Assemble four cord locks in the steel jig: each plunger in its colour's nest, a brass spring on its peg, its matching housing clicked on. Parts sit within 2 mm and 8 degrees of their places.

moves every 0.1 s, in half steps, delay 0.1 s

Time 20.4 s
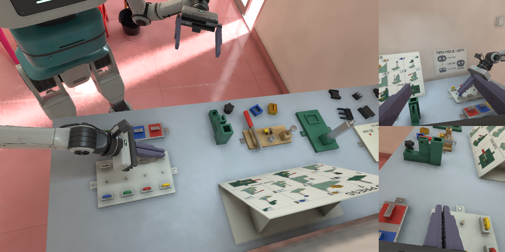C559 R503676326575564517522500402003e379622311 L526628398497507400400493503128e471665490

R456476550
R442490566
R437498572
R441502569
R451512555
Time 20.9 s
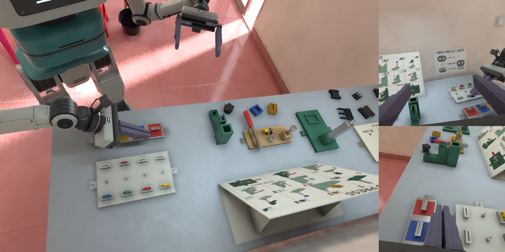C559 R489672342575564517522500402003e368621309 L526628398497507400400493503128e471665490

R467518538
R483518519e492506502
R495514505
hold
hold
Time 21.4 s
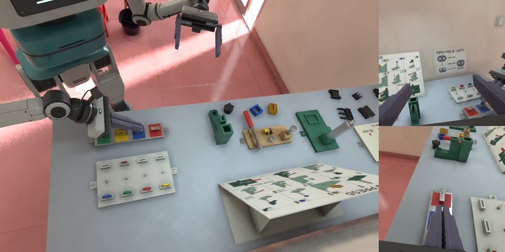C559 R482676349575564517522500402003e362625310 L526628398497507400400493503128e471665490

R500500500
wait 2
R500504500
R500506500
R500506500
R500504500
R500506500
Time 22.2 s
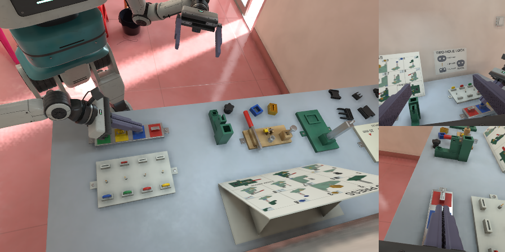C559 R482677349575564517522500402003e362625310 L526628398497507400400493503128e471665490

R498510499499500502500
hold
hold
R499506498
R499502498501500502511
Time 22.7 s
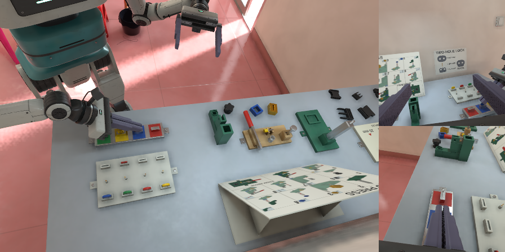C559 R482677349575564517522500403003e362625311 L526628398497507400400493503128e471665490

hold
hold
hold
R500498500
R500488500
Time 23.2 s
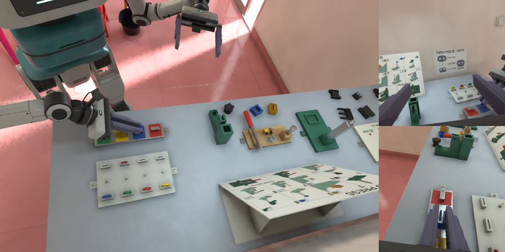C559 R482677348574565517522500403014e362625310 L526628398497507400400493503128e471665490

R498478494
R492476471
R485480448
R481488426
R477496413
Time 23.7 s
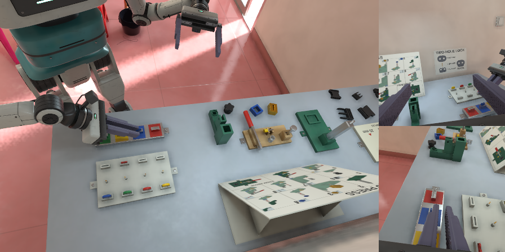C559 R480672340574565517522500403014e359620309 L526628398497507400400493503128e471665490

R474504408
R475514413
R483526440
R491536469
R497530488498500501500
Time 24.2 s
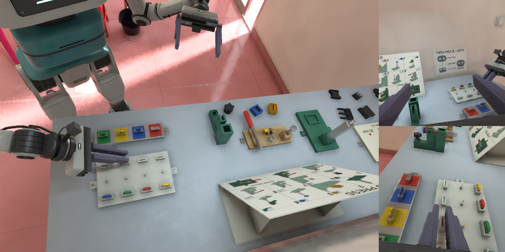C559 R474676319574565518522501403014e351616308 L526628398497507400400493503128e471665490

R499518496
hold
hold
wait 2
R501500502
hold
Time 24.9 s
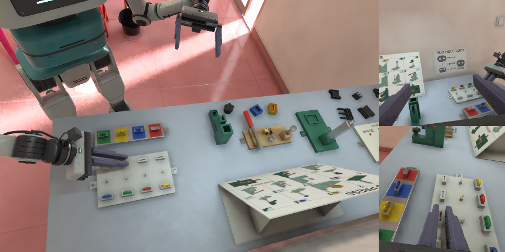C559 R474679318574565517522500403014e351618309 L526628398497507400400493503128e471665490

hold
hold
hold
R500500500500500500497
hold
R500500500500500500496
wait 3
R500500500500500500497
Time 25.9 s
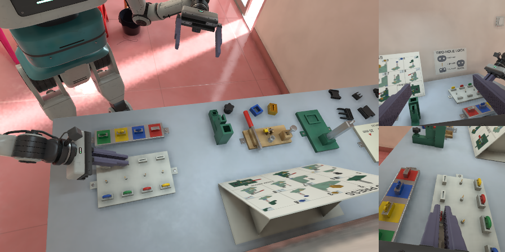C559 R474679319574565517522500403009e351618309 L526628398497507400400493503128e471665490

hold
R500500500500500500497
hold
hold
R500500500500500500508
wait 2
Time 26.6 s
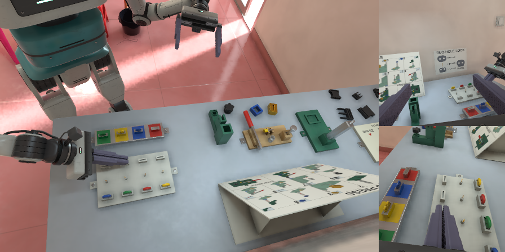C559 R474679319574565517522500403003e351618309 L526628398497507400400493503128e471665490

hold
hold
hold
R500490500500500500490e501490498
R503480503e501484496
R511470516
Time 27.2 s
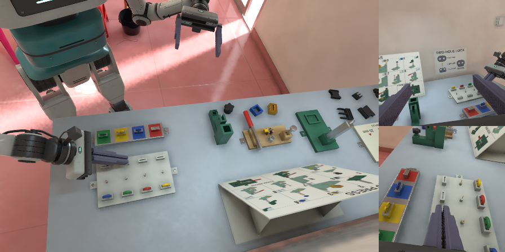C559 R474678319574565517522500403003e351617308 L526628398497507400400493503128e471665490

R522468533
R538474552
R549488569
R553496576
R553498576
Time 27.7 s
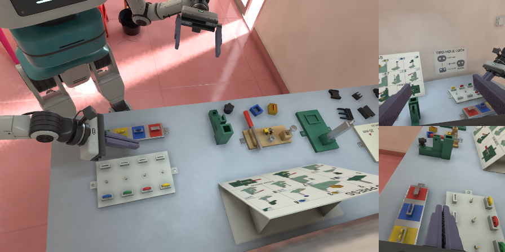C559 R484672332574565517523500403003e359615307 L526628398497507400400493503128e471665490

R553500576
R549504571e564524513
R539512556
R528516540
R514514521
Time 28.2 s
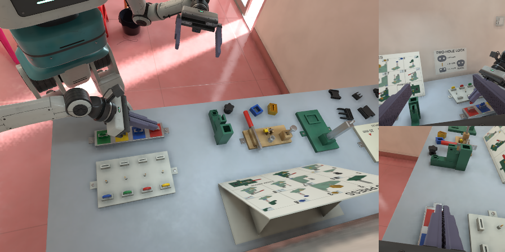C559 R496674351574565517522500403003e376622311 L526628398497507400400493503128e471665490

R504512507
hold
hold
hold
R500504500
R500508500
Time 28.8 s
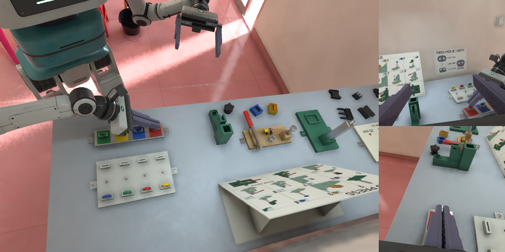C559 R497676352574565517522500403003e378625312 L526628398497507400400493503128e471665490

R500510500
R498510501501500502500
hold
hold
R500504500
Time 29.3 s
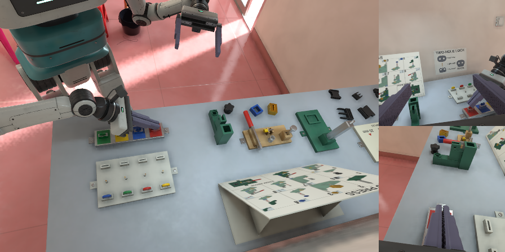C559 R497677352574565517522500403003e378626312 L526628398497507400400493503128e471665490

R500502500500500500511
hold
hold
hold
hold
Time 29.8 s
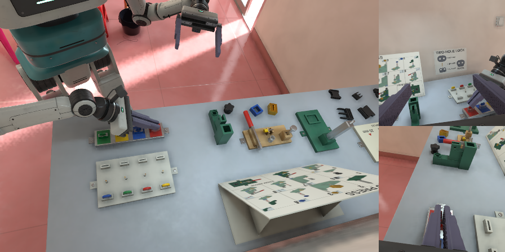C559 R497677352574565517522500403014e378626312 L526628398497507400400493503128e471665490

hold
R500498500
R499488498
R496478493
R483474478
R471476458
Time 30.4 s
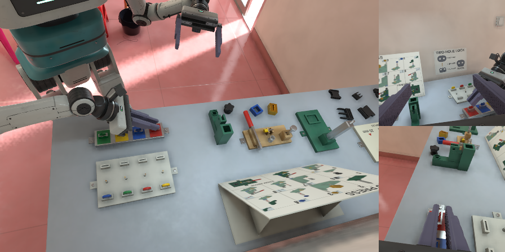C559 R496674351574565517522500403014e377624312 L526628398497507400400493503128e471665490

R458484441501500502500e449462481
R451492429e439460482
R447498424
R445500424
R445500424
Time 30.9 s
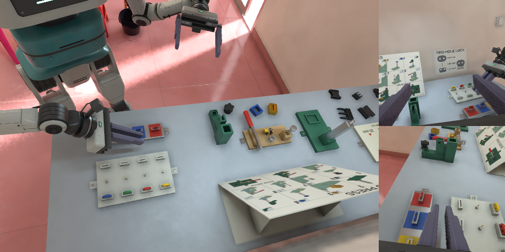C559 R484671333574565517522500402014e363616307 L526628398497507400400493503128e471665490

R448502425499500502500
R448502425
R446506426
R448514427
R454524434501498502500
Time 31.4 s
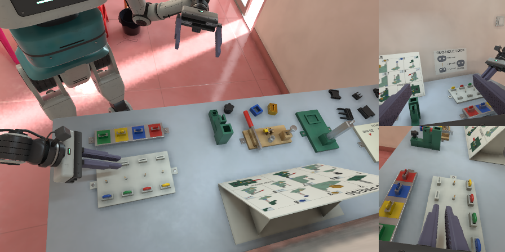C559 R469672312573566516522500402014e347613308 L526628398497507400400493503128e471665490

R467534455
R483538476
R493530490
R499518498498502501500
hold
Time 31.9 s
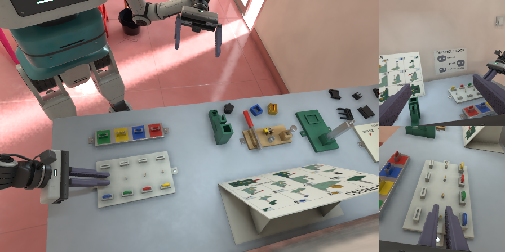C559 R463680303573567517523500403014e343616310 L526628398497507400400493503128e471665490

hold
hold
hold
R500500500500500500493
hold
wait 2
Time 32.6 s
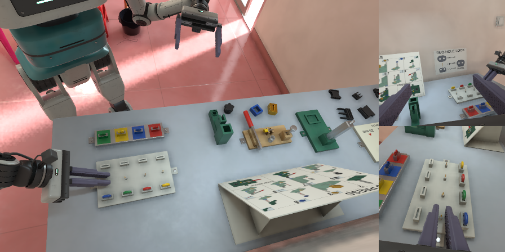C559 R463680303572567516522500403005e343616310 L526628398497507400400493503128e471665490

hold
hold
R500500500500500500495
hold
hold
hold
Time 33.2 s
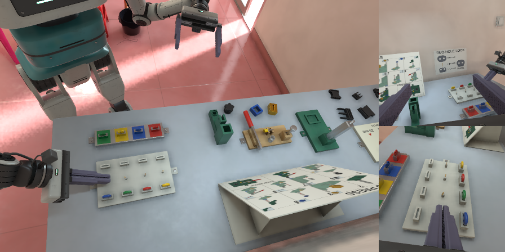C559 R463681303572567516522500403002e343616310 L526628398497507400400493503128e471665490

R500490500
R501478502500500500504
R498466513
R494458529
R487466556e477470500
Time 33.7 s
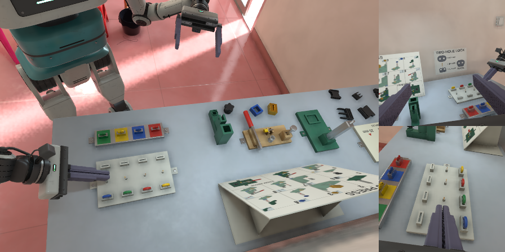C559 R462675305573567516522500402002e342614310 L526628398497507400400493503128e471665490

R481480580
R480492591
R480498591
R480502591
R481502587
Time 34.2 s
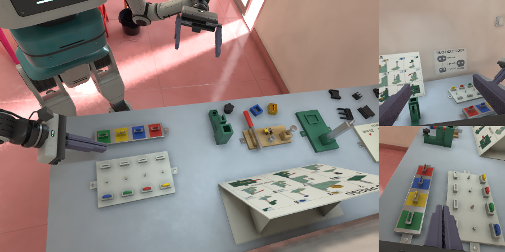C559 R457671328573567516522499402002e335609311 L526628398497507400400493503128e471665490

R483508571
R489512551
R495514526
R498512509
hold
